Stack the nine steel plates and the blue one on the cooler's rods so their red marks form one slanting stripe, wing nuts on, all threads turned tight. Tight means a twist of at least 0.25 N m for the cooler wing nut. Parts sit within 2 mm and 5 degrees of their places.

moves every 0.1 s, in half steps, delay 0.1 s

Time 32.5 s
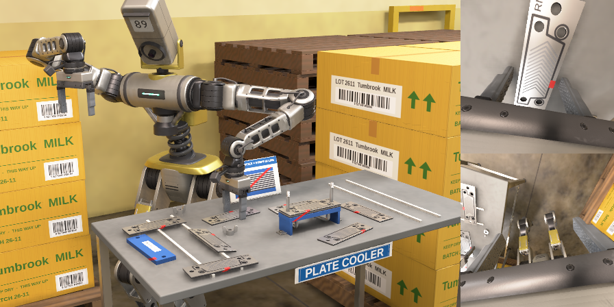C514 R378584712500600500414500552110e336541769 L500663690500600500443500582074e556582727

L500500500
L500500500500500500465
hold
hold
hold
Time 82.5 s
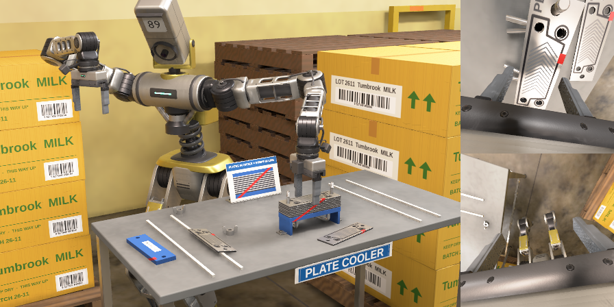C514 R388584718500600500415500552110e346541776 L553640662500600500549500413074e565567732

L486412496498516501500
L471412491496532499494
L452440485495546498500
L433476477495556498500
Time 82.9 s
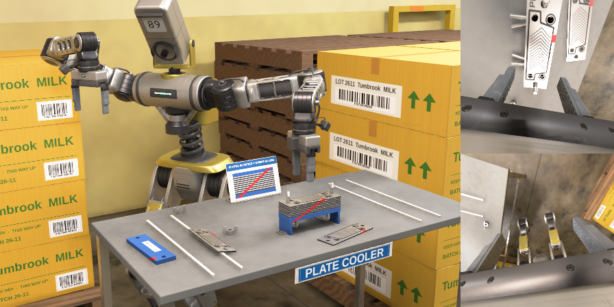C514 R388584718500600500415500552110e346541776 L547622661501600497528497404068e565567732

L418506471493560498500
L411524469492558501500
L407532471492558503500
L405536469492558503500
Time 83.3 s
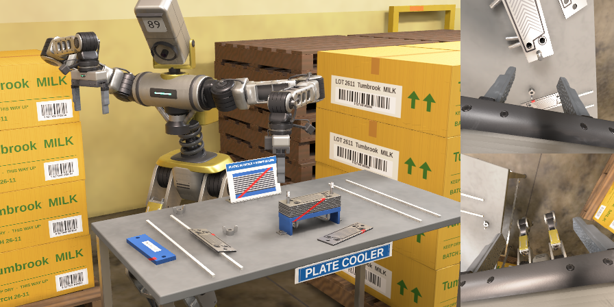C514 R388584718500600500415500552110e346541776 L528626654498600491483491402068e562571723

L405538469494558502500
L405538469492558503500
L403538470493558504500
L401540471493558504500
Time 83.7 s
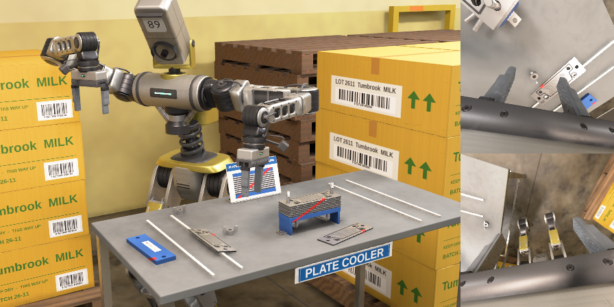C514 R388584718500600500415500552110e346541776 L507634647492599489442486419068e555579710

L401548471494556506500
L406554473496552506500
L425556477497540503500
L445556483497528503500e462526471
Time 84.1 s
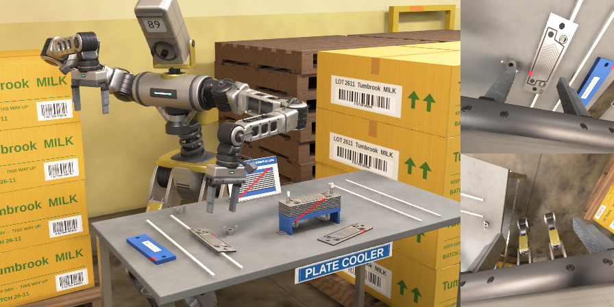C514 R388584718500600500415500552110e346541776 L487646641484598490417481447068e544588699

L470550491499514503500
L490538497
L500522500
hold
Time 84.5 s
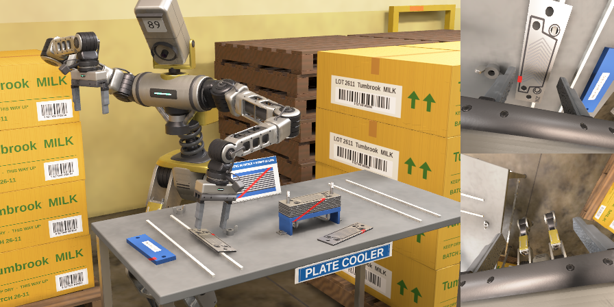C514 R388584718500600500415500552110e346541776 L483654640483598491414480453068e541591697

hold
L497516499
L495530498
L495530498
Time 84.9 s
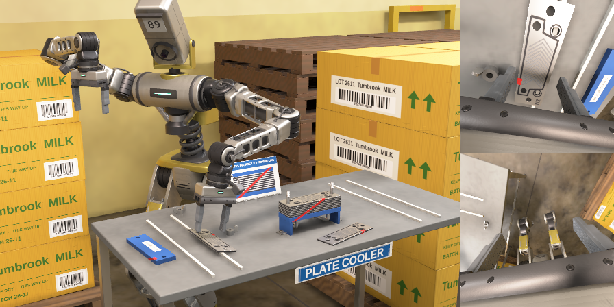C514 R388584718500600500415500552110e346541776 L482658639483598491414480453068e540592697

L495522498
L497514499
L500508500
L500504500
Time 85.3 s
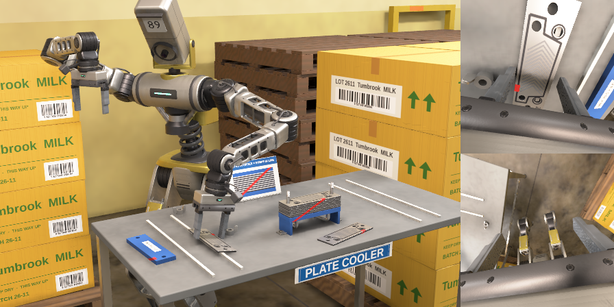C514 R388584718500600500415500552110e346541776 L482661639482598491414480453068e539594697

hold
L500502500500500500471
hold
hold
hold
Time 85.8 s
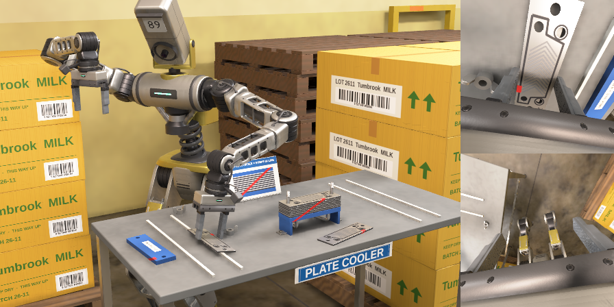C514 R388584718500600500415500552110e346541776 L482661639483598491414480453057e539594696

L500496500
L500490500
L499476498
L500462500
L500456500
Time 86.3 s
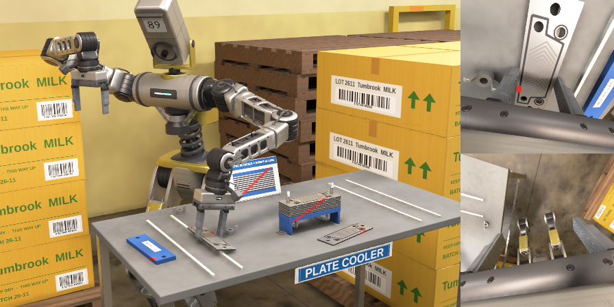C514 R388584718500600500415500552110e346541776 L481658639483598491414480453057e540592697

L500458500
L500470500
L500486500
L500496500
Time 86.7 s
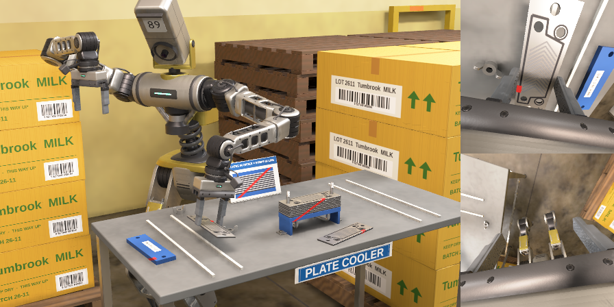C514 R388584718500600500415500552110e346541776 L482650639483598491414480453057e540591697

hold
hold
L512470504500508500500
L531442510499518498500
L560436522501536496500
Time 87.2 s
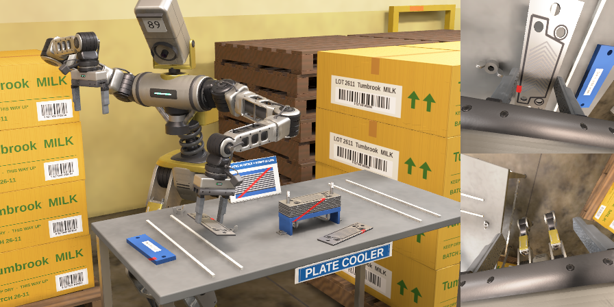C514 R387584718500600500415500552110e346541776 L484645640482598491412480456057e543588698

L587446531504550492500
L601454535504558492500
L602462537502560493500
L599466536499560492500
